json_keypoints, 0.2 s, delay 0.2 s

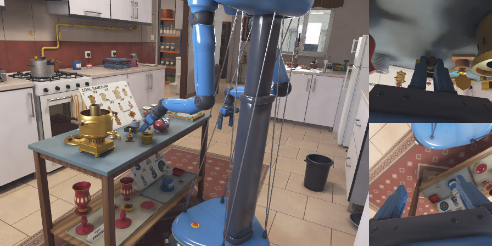R 207 -187 800, 5 0 -100, 0 100 0, 94. L 432 295 796, 54 34 -77, -53 85 0, 18. Base. Camera -896 1105 1330, 72 -62 -30, -64 -77 5
{"right": {"points": [200.8, -186.9, 920.0, 207.2, -244.2, 800.3, 207.2, -130.2, 800.0]}, "left": {"points": [366.2, 254.2, 887.9, 421.6, 310.9, 795.9, 441.7, 278.7, 795.9]}, "base": [0.0, 0.0, 0.000]}

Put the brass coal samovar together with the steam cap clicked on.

{"right": {"points": [200.9, -186.9, 919.9, 207.3, -244.2, 800.2, 207.3, -130.2, 799.9]}, "left": {"points": [395.6, 251.9, 920.7, 436.1, 319.6, 829.2, 457.4, 301.0, 829.3]}, "base": [-0.1, 0.1, 0.000]}
